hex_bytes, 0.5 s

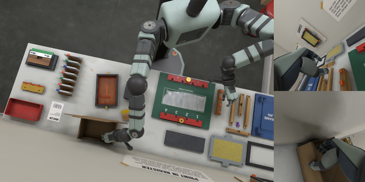R -145 1018 -109, -3 99 10, -95 0 -31, 45, tips 13 10 104, 18 68 105, 4 68 105, -11 69 102. L 518 945 89, 13 87 -47, -24 49 84, 17, tips 13 -19 105, 13 -60 105, 6 -36 62, -8 -34 56. Base. Camera 1097, 1 99 16, 100 -1 0

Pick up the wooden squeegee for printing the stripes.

6F39D681E800800800734800800800800800800800800800800800800800800800800800800CA1800800800800800800800800800800800800800800800
